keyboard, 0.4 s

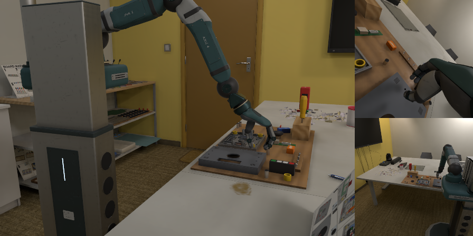R 286 336 1015, 0 100 0, 97 0 -24, 34, tips 15 22 124, 21 71 125, 4 72 126. Base. Camera 416, 0 22 97, 100 1 0

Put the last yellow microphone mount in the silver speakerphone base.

> d30 f6 s82 e6
